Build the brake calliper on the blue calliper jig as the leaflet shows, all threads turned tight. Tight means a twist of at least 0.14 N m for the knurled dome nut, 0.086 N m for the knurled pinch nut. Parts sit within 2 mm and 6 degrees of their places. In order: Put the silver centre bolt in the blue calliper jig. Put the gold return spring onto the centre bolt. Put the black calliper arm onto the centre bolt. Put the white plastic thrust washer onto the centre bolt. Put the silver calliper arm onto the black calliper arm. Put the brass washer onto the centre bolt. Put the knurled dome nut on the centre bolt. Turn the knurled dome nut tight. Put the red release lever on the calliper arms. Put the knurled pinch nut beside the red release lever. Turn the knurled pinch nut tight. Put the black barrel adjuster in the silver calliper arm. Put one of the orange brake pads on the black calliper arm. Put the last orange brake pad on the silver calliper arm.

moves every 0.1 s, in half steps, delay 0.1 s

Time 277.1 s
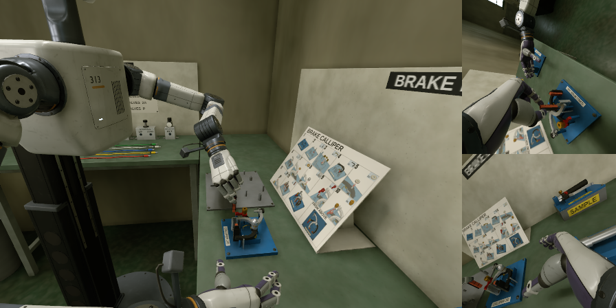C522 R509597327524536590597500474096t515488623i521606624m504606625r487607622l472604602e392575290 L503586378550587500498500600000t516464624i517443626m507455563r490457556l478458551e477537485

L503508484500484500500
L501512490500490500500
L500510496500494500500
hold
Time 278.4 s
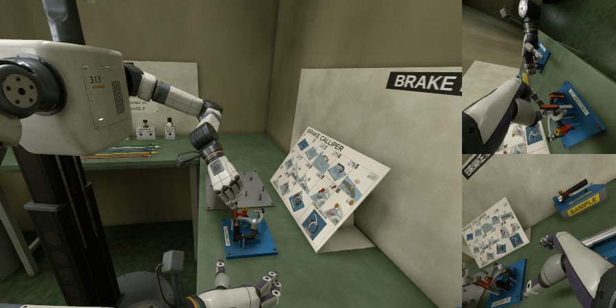C522 R509597327524536590597500474096t515488623i521606624m504606625r487607622l472604602e392575290 L504590375551586501489506599000t516464624i517443626m507455563r490457556l478458551e475544481

L500512500
L500512500
L500510500
L500510500
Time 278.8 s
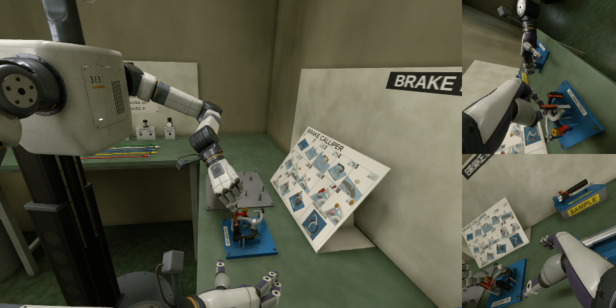C522 R509597327524536590597500474096t515488623i521606624m504606625r487607622l472604602e392575290 L504592375551586500489506599000t517464624i517443626m507455563r490457556l478458551e475546481

L500510500
L500512500
L500512500
L500512500
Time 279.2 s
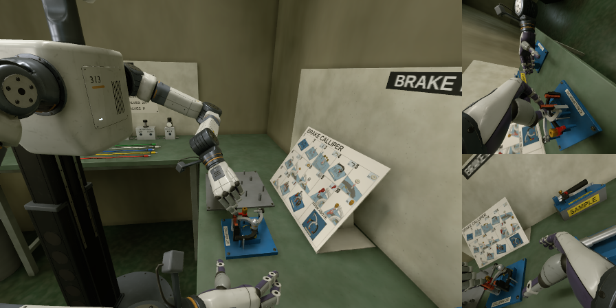C522 R509597327524536590597500474096t515488623i521606624m504606625r487607622l472604602e392575290 L504594375551586500489506599000t517464624i517443626m507455563r490457556l478458551e474547481

L500510500
L500510500
L500510500
L500512500
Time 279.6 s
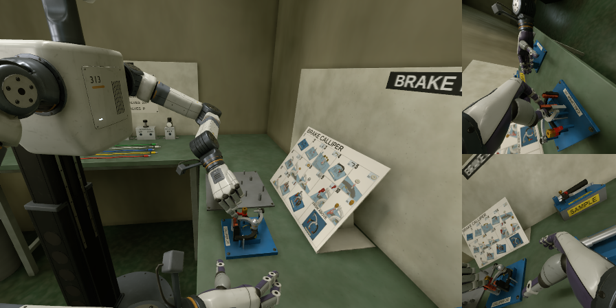C522 R509597327524536590597500474096t515488623i521606624m504606625r487607622l472604602e392575290 L504596375551586500489506599000t517464624i517443626m507455563r490457556l478458551e474548481

L500512500
L500512500
L500510500
L500510500
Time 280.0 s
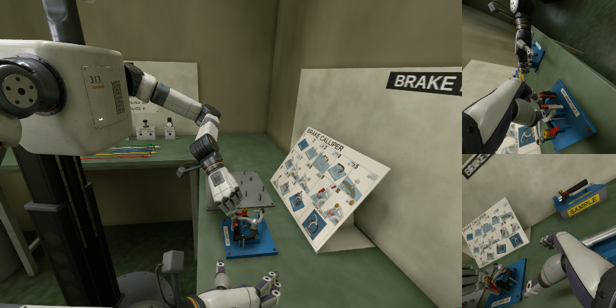C522 R509597327524536590597500474096t515488623i521606624m504606625r487607622l472604602e392575290 L504599375551586500489506599000t517464624i517443626m507455563r490457556l478458551e473549481

L500512500
L500510500
hold
L500500500
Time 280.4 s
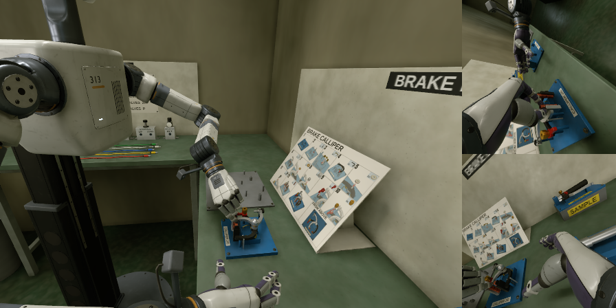C522 R509597327524536590597500474096t515488623i521606624m504606625r487607622l472604602e392575290 L504600375551586500489506599000t516464624i517443626m507455563r490457556l478458551e472550480

hold
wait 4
L500500498
hold
L500500496
